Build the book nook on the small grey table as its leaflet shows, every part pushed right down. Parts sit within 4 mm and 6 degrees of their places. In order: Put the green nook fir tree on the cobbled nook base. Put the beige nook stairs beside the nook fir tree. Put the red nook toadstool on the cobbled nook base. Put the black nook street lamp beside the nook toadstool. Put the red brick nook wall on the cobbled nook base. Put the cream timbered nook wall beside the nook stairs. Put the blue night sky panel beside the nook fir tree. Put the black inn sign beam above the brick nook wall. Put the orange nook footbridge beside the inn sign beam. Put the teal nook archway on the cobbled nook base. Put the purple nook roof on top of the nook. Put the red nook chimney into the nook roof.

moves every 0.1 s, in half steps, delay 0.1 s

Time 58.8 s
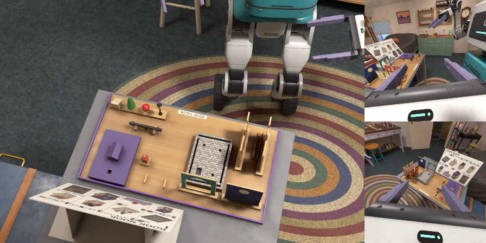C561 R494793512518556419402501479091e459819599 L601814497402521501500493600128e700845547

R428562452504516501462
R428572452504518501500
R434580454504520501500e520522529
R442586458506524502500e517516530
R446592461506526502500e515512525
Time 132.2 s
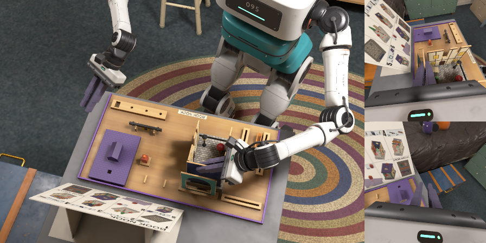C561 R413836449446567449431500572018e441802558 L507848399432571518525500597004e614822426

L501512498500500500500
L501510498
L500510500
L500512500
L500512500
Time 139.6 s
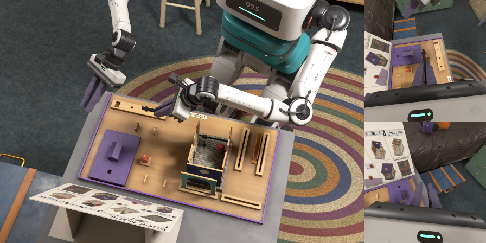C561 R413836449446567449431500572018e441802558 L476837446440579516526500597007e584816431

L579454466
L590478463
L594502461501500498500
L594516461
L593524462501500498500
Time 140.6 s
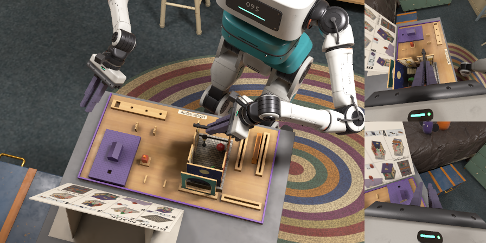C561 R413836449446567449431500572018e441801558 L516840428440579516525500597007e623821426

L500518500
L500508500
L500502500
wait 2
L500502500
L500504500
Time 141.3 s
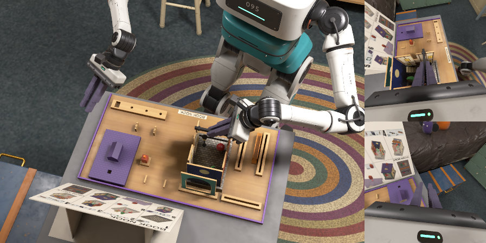C561 R413836449446567449431500572018e441801558 L516843428441579516525500597007e624822427

L500508500
L500510500
L500510500
L500510500
L500510500
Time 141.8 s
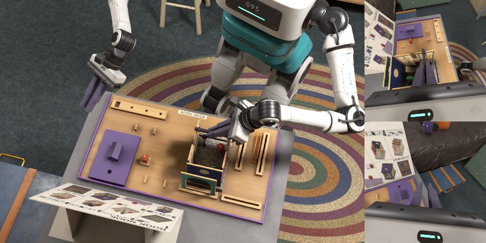C561 R413836449446567449431500572018e441801558 L516845428441579516525500597007e624823427

L500512500
L500512500
L500512500
L500512500
L500510500
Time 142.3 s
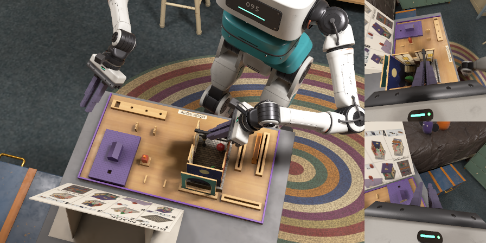C561 R413836449446567449431500572018e441801558 L516848428441579516525500597007e625824428

L500510500
L500512500
L500512500
L500512500
L500512500
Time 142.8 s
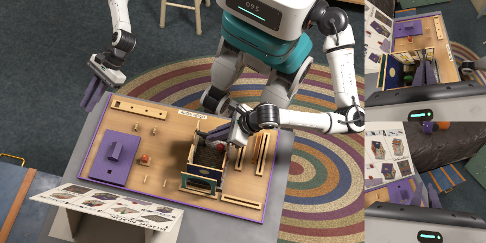C561 R413836449446567449431500572018e441801558 L516851428441579516525500597007e626826429

L500510500
L500510500
L503512500
L503516500
L500500500
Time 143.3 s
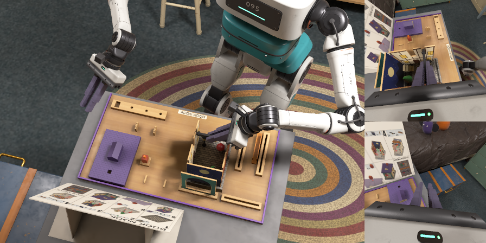C561 R413836449446567449431500572018e441801558 L516853428440578516525500597007e626826429

hold
hold
hold
hold
hold
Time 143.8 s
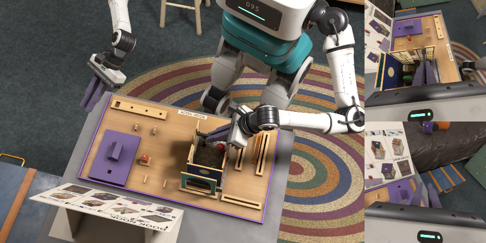C561 R413836449446567449431500572018e441801558 L516853428440579516525500597007e626826429

L502502501500500500514
hold
hold
hold
hold
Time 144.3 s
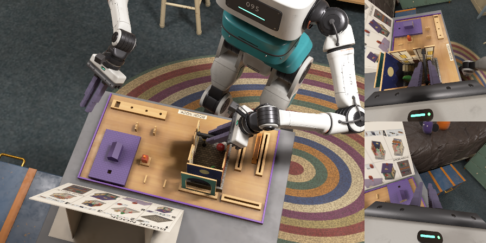C561 R413836449446567449431500572018e441801558 L516853429440579516525500597021e626826429

hold
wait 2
L504482498
L510462498500498500500
L518446497498492499500
L527438496500486497500
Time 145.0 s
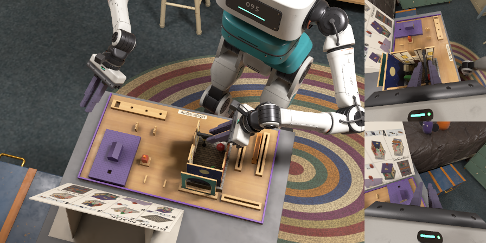C561 R413836449446567449431500572018e441801558 L518848428440579515524500597021e627823428

L537444496500476497500
L545460498499468494509
L547472500499464494500
L544480500499464494500
L544486500502462494500
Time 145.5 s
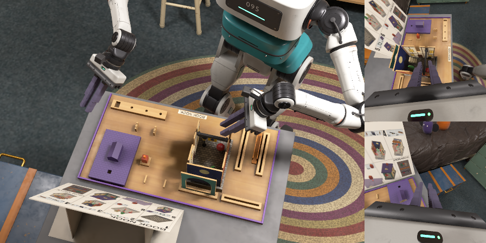C561 R413836449446567449431500572018e441801558 L529836428442581498497500600021e635817427

L544490500502462494500
L544498500502462494500
L543504501502462494500
L538514500502464494500
L534522499502464494500
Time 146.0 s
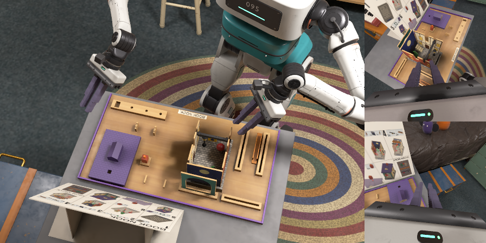C561 R413836449446567449431500572018e441801558 L541835428450584480462500592030e639814427

L529530496502462494500
L522532492504462495500
L516534490504462495500
L515536491505462494500
L517538495504464495500e483504496
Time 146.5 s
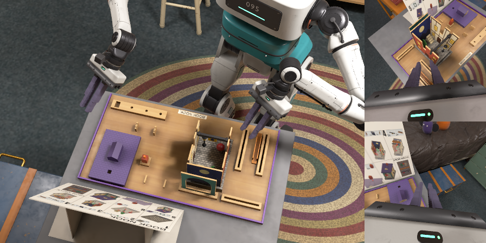C561 R413836449446567449431500572018e441801558 L547843426463587466432500573030e636817427

L520542498504464495500e490496497
L523544501504462495500e491494495
L523546503505462497500e495488493
L531550507505462497500e501492496
L534554509504464498500e503496500
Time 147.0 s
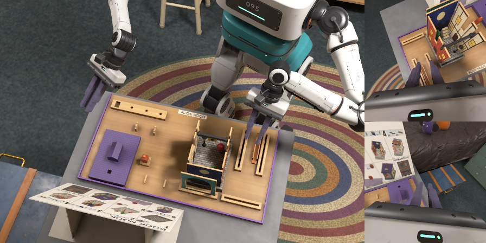C561 R413836449446567449431500572018e441801558 L553855426480589460411500545030e634816426

L531558513504474498500e510502503
L525556510503484500500e516508508
L515548507503492500500
L503534503
L500518500
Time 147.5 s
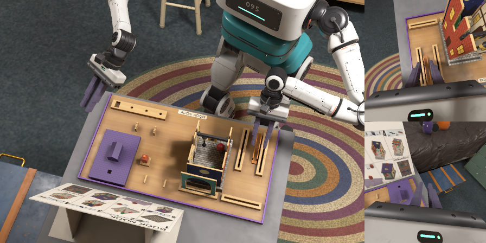C561 R413836449446567449431500572018e441801558 L559869428488591460404500528030e637818428

L500506500500500500500
hold
L499500502
hold
hold
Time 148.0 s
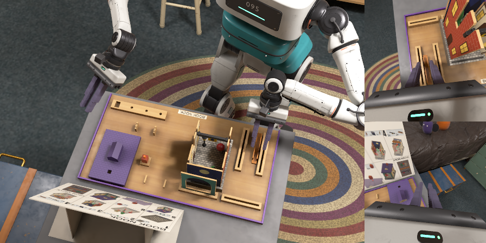C561 R413836449446567449431500572018e441801558 L559871428488591460404500528030e637818428

hold
L498520499500498500500
L496538499500496500500
L497540500500496500500
L497530500
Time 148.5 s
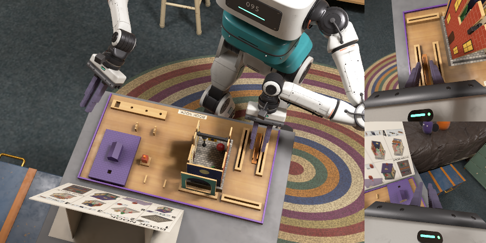C561 R413836449446567449431500572018e441801558 L559877428489591460403500526030e636821429

L500518500
hold
hold
L500500500500500500470
hold
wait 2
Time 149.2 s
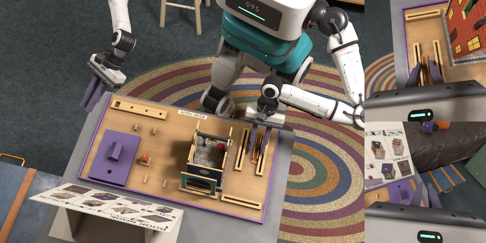C561 R413836449446567449431500572018e441801558 L559879428489591459403500526022e636822429

hold
hold
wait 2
L500486500
L500470500
L496450499500506500500
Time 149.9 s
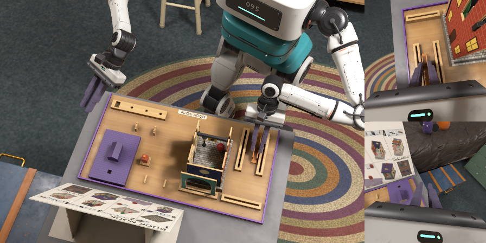C561 R413836449446567449431500572018e441801558 L559876428489591460403500526017e636821429

L491434498500514500500
L485428493500524500500
L479428491500534500500
L478432492500538500500
L483436496500538500500
